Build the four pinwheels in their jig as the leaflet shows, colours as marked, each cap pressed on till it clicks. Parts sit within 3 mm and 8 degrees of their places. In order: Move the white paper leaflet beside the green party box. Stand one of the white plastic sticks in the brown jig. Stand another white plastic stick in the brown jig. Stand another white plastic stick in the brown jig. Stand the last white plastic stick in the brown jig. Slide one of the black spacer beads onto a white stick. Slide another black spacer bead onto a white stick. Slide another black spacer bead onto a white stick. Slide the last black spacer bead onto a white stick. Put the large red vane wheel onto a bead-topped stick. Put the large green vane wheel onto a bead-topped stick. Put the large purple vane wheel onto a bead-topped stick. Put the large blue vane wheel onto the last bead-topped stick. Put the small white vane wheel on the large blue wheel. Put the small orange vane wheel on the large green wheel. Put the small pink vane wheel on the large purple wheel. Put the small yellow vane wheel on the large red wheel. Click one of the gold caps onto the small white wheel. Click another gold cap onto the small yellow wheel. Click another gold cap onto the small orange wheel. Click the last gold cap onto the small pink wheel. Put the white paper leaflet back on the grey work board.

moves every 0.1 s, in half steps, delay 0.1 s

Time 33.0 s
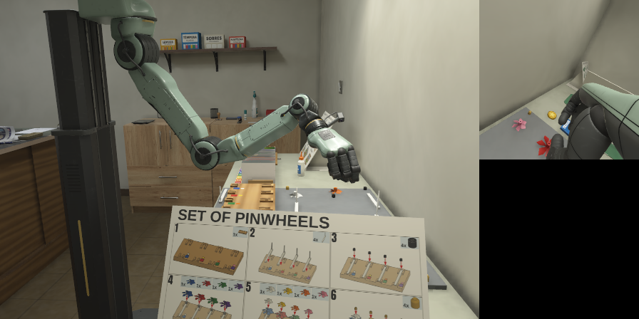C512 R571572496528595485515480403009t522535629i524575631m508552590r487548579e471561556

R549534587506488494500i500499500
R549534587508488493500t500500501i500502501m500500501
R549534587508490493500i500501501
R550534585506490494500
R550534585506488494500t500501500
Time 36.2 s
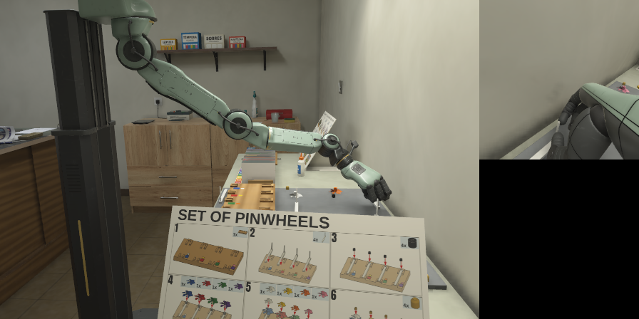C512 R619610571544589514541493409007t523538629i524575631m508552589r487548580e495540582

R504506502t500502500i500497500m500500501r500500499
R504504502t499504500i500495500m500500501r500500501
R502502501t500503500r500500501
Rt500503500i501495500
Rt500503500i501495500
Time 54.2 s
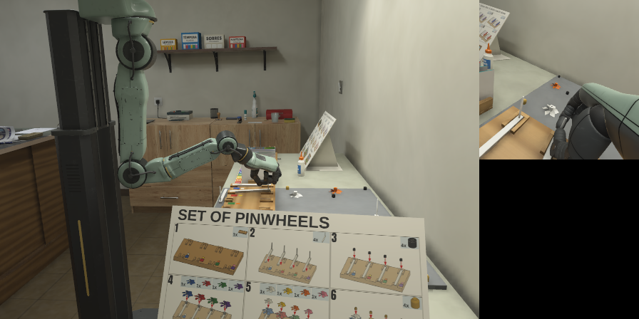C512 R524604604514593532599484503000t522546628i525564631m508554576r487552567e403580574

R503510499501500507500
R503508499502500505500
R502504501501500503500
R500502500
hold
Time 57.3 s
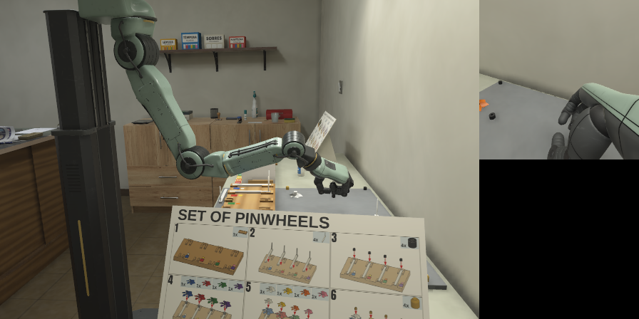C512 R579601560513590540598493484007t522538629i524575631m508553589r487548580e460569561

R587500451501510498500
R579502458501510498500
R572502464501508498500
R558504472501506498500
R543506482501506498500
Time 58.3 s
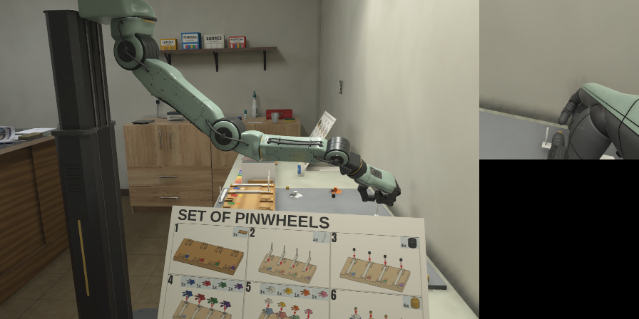C512 R609603545517589542596494474007t522538629i524575631m508553589r487548580e488545551

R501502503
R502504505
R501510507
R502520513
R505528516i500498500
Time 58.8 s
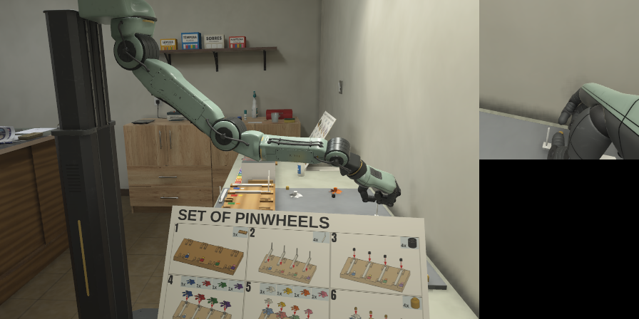C512 R610604546518589542596493474007t522538629i524575631m508553589r487548580e488545551

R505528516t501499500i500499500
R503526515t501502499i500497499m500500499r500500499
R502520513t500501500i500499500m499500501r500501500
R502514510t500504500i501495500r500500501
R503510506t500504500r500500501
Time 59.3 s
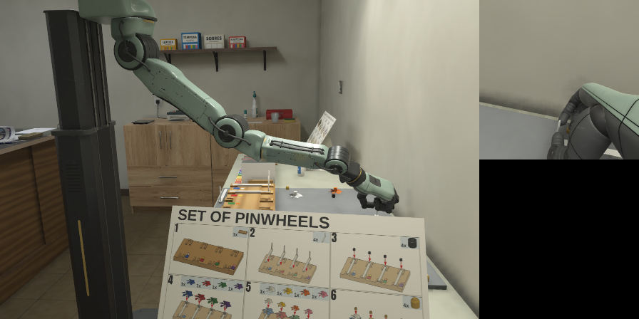C512 R611611550517589542596494474005t522539628i524573630m508553589r487548579e491543553

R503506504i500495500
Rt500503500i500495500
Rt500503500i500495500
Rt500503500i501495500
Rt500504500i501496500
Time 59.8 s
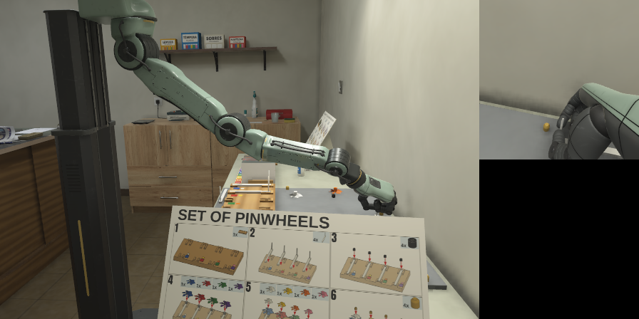C512 R611612551518589542596493474000t522543629i525567631m507553590r487548580e491542553

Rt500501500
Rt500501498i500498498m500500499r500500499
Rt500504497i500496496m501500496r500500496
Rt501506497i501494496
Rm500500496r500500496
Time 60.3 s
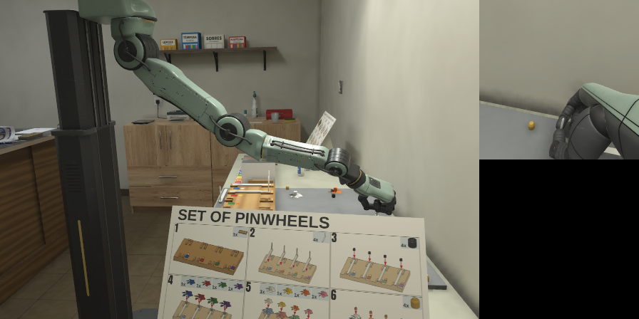C512 R611612551518589542596493474000t522545628i525564630m508553588r487548579e491542553

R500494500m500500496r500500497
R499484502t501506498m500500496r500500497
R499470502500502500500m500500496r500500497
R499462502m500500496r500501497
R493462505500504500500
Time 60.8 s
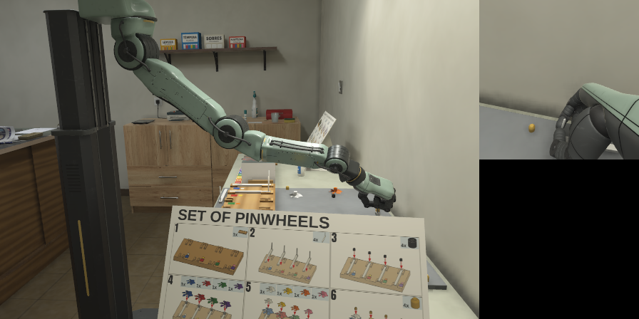C512 R611609551518589542596493473000t522546628i525563630m508553582r487548573e490544554

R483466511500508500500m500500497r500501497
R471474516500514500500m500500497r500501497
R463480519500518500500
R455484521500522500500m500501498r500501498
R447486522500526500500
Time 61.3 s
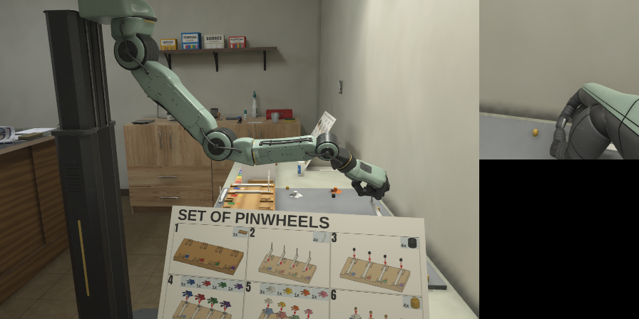C512 R605601554523589539593493463000t522546628i525563630m508553577r487550569e480555559

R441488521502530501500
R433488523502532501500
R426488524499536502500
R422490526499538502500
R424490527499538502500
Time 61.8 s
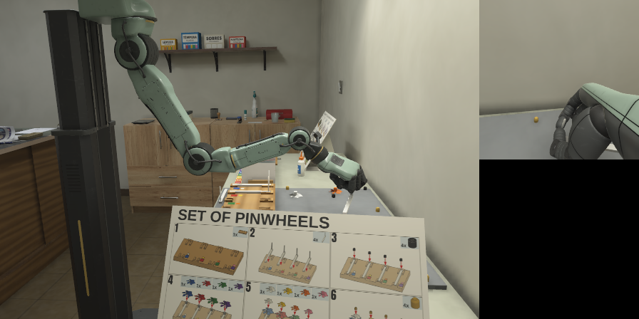C512 R589596559533589531578493437000t522546628i525563630m508554576r487551568e461569569

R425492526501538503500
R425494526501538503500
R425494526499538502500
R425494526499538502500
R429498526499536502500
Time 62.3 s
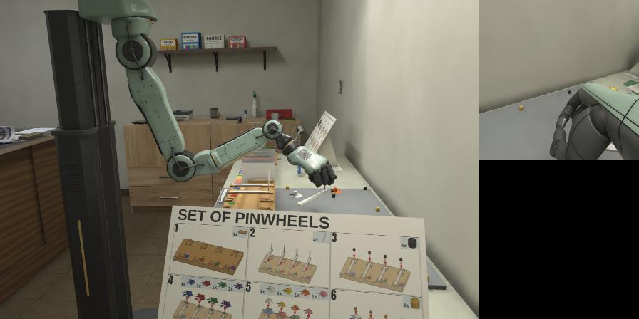C512 R568594566543589517550493414000t522546628i525563630m508554576r487551568e444576576

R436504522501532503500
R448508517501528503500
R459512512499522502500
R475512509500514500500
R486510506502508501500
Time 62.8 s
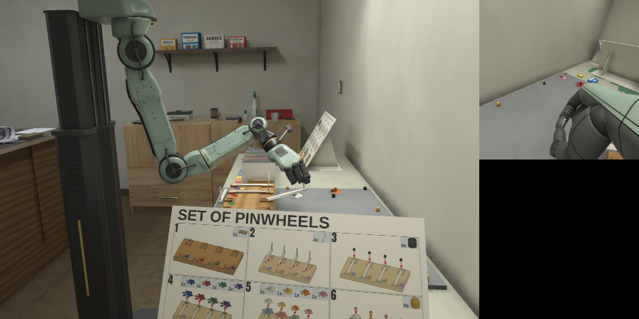C512 R552594570546589504523493403000t522546628i525563630m508554576r487551568e436578580

hold
Rt502505498i500496499r500501499
R500500500499500502500
Rt502504498i501497499
Rt501502499i500498499m500500501r500500501
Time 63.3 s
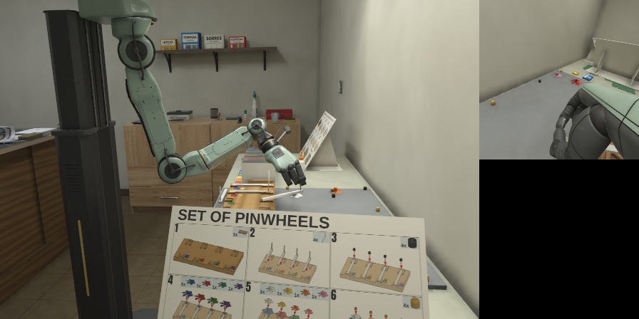C512 R550595571546589503519493402000t523546628i525564631m508554576r487552567e435578580

Rm500500502r500499502
R500490500m500499503r500499503e500488500
R500472500e500472500
R500458500e502460501
R500452500e502458501
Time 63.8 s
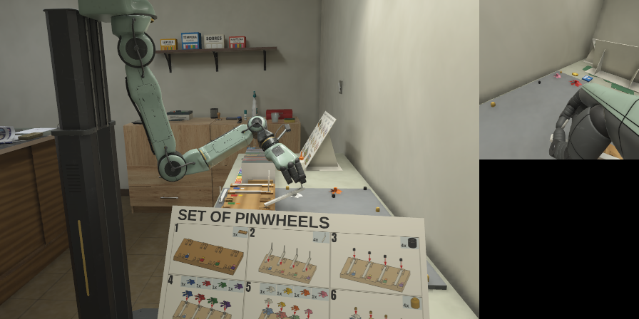C512 R550592571546589503519493402000t523546628i525564631m508553579r487551570e436576580

R500450500e502458501
R500458500e500460500
R500474500e496462498
hold
hold
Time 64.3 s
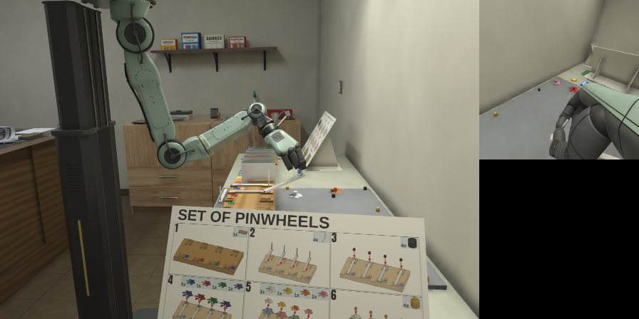C512 R550581571546589503519493402000t523546628i525564631m508553579r487551570e436564580

hold
hold
hold
R495500502500502500500
R489502503500506500500
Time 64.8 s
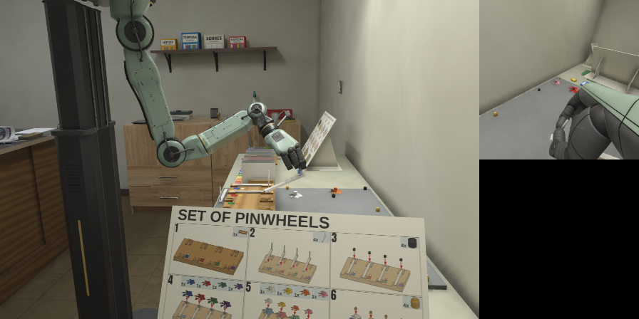C512 R550581571546589503519493402000t523546628i525564631m508553579r487551570e436564580

R480508507500510500500
R469512511500514500500
R458516514500520500500
R448520517500526500500m500500501r500500501
R439526520502530501500t501503498i501496498m500501500r499500500
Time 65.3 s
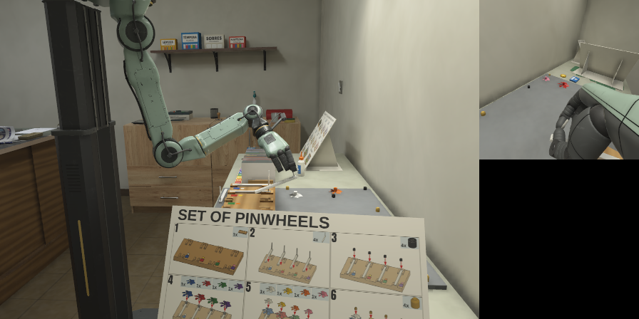C512 R542584574546589496505493400000t523546628i525564631m508553579r487551570e433564581

R437528521502532501500t501504498m500501499r500500499
R444526520499530502500t501505498i501495497m500501497r500501498
R452524517499526502500i501495497r500501498
R463522514501520503500t501506497i501494497
R472520510501514503500m500500499r500500499
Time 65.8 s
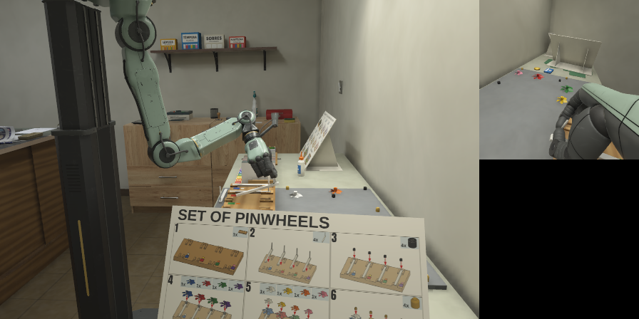C512 R527591578544588484479493402000t523546628i525564631m508554577r486552568e429565582

R486518506501508503500t501507497
R494516503501504503500
hold
R500502500
hold
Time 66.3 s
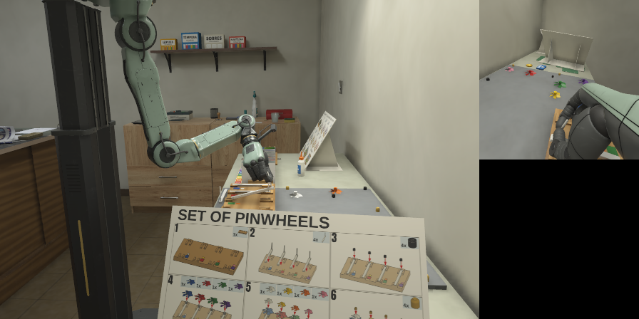C512 R524595579542589482474493404000t523546628i525564631m508554576r486551568e428565582

hold
R500500500502502501500
R500502500503502504500
R500508500502502508500
R497510501503504511500
R497512501504504514500
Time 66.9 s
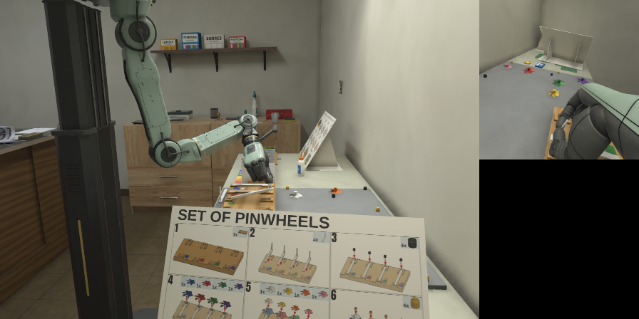C512 R523596579538591483472494404000t523546628i525564631m508554576r486551568e430565583

R500512500503502511500
R501510498502500508500
R500508496502500505500
R499508497
R499508502502498501500
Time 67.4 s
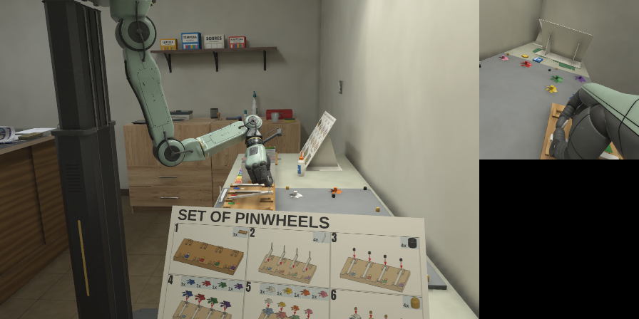C512 R523599579530594485471494404000t523546628i525564631m508554576r486551568e433564584

R498508504500496500500
R497508501499496497500
R498508499500498496500
R498506499500500496500
R496506500500500496500
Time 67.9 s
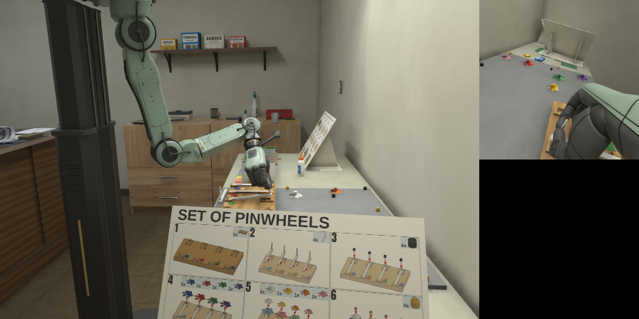C512 R522601579533593486473495404000t523546628i525564631m508554576r486551568e431565583

R493506501499502497500
R493504501
R495504502501500503500
R497506501502500505500
R503508499501500507500
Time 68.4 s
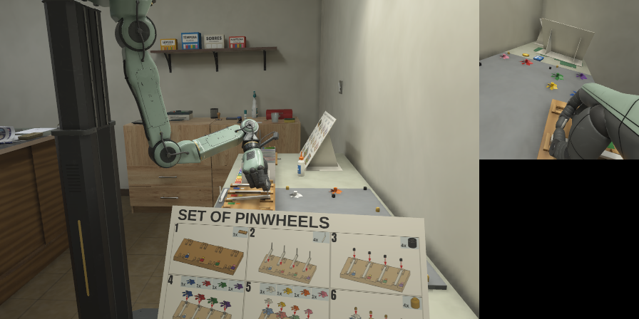C512 R521603580533593486473495404000t523546628i525564631m508554576r486551568e429565582

R503508499501500507500
R504508500501500507500
R504508500499500506500
R503506499500500504500
R503502499501500503500
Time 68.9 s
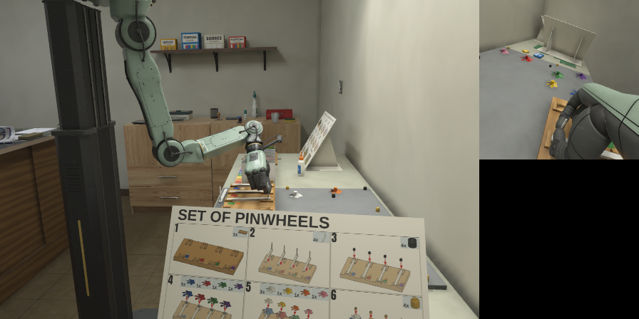C512 R522605580527595485473493404000t523546628i525564631m508554576r486551568e433564583

hold
hold
hold
Rt501503499i501496498
Rt500500499i500499500
Rt500499500i500501500
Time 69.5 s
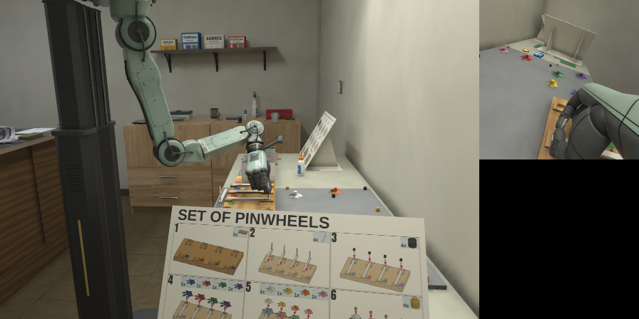C512 R522605579526596486473493404000t523546629i525564631m508554576r486551568e433564584

Rt500499500
Rt500499500i500502500
Rt500499500
Rt500495500i499506500m500500501r500500501
Rt500492500i499510499m500499506r500498505
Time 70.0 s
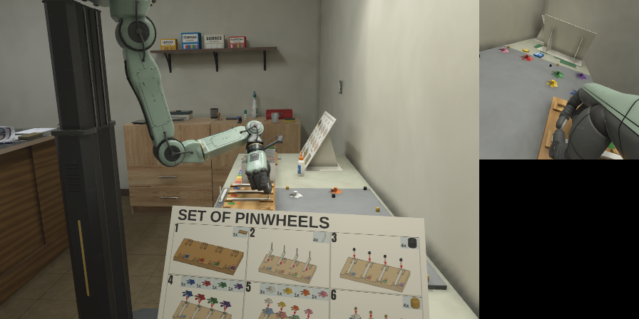C512 R522605579526596486473493404000t522544629i525566632m508554576r486551568e433564584

Rm500498509r500499506
Rt500497500m500498509r500499506
Rm500500507r500499506
R500490500t500501500m500501505r500499505e500490500
R500474500r500499504e500474500
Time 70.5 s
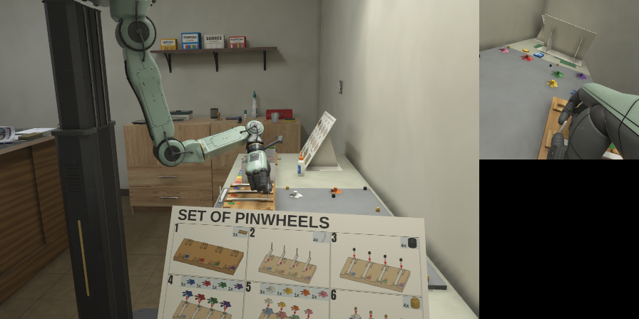C512 R522605579526596486473493404008t522537629i524575631m508552587r486549576e433564584

R500460500e500462500
R500452500e500458500
R500450500r500500501e500458500
R500456500e500458500
R500470500e498458499
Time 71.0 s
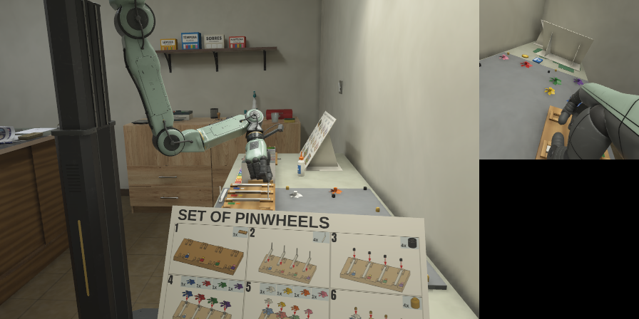C512 R522593579526596486473493404007t522538629i524576631m508553589r486549579e433555584

R500488500e498474499
R498498499
hold
hold
hold
R495500504
